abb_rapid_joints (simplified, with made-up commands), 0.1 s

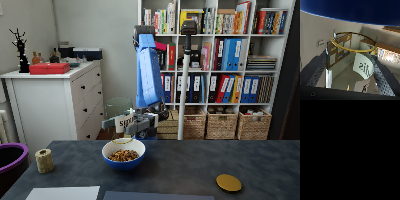R joints -9 -4 140 -137 66 153, 872 -149 162, 85 -50 17, 50 86 3, 85. Camera 1440 -51 446, -95 1 -32, 1 100 0
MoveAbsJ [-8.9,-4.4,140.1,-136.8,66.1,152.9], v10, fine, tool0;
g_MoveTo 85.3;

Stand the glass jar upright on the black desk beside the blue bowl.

MoveAbsJ [-8.7,-4.9,139.8,-136.6,65.5,150.5], v20, fine, tool0;
g_MoveTo 75.0;
